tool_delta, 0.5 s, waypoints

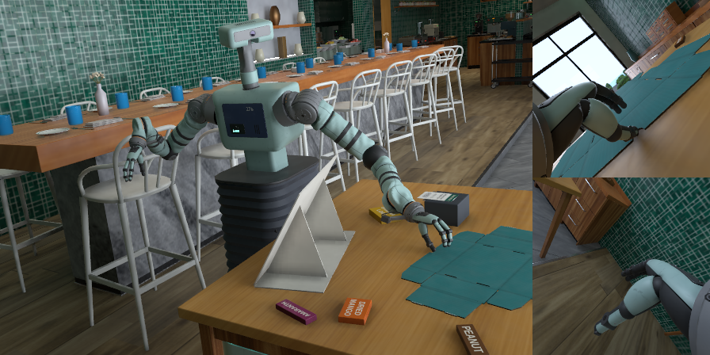R -537 460 1895, -3 100 -8, -32 -9 -94, 81, tips 13 -10 103, 18 89 104, 3 90 105. L 433 617 1371, 22 84 -50, -50 54 68, 35, tips 13 -15 105, 18 -63 105, 4 -63 105. Base. Camera 642, -3 26 96, 100 10 0

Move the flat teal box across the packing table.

R500500500t500500500i500500500m500500500 L474472515500499499501t499502500i500501500m500500500 B500500500
